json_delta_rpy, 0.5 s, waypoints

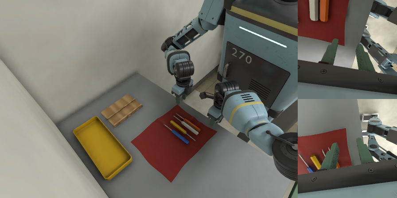R 276 -189 60, 0 0 -100, -98 -18 0, 39. L 236 12 64, 0 0 -100, -99 -17 0, 40. Base. Camera 725 263 772, -32 -58 -74, -84 54 -6

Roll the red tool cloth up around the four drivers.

{"right": {"position": {"x": -0.7, "y": 1.5, "z": 0.4}, "rotation": {"roll": -0.1, "pitch": 0.0, "yaw": -0.5}}, "left": {"position": {"x": 0.3, "y": 1.5, "z": 0.0}, "rotation": {"roll": -0.1, "pitch": -0.1, "yaw": 0.0}}, "base": {"forward": -1.1, "left": 1.4, "turn_left": 0.1}}
